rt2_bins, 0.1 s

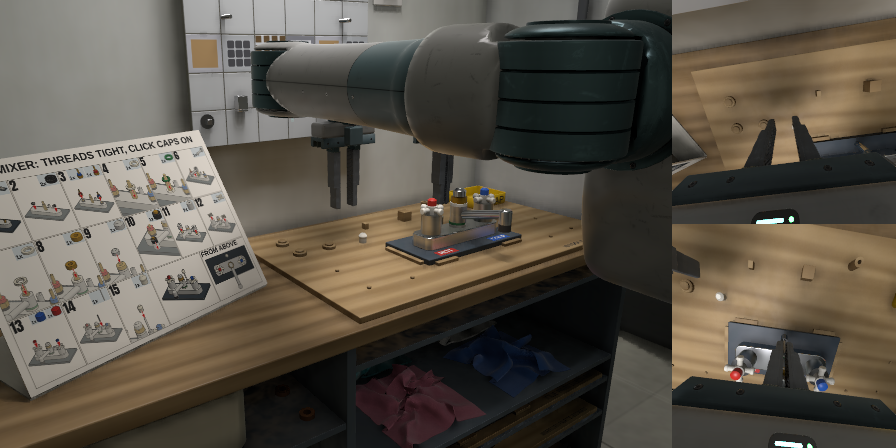R 641 -158 101, 0 1 -100, 5 -100 -1, 5. L 739 22 98, 0 0 -100, 5 -100 0, 31. Base. Camera -225 639 398, 81 -50 -29, -53 -85 0

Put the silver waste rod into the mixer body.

0 128 128 127 128 128 128 255 128 128 128 128 128 128 195 128 128 128
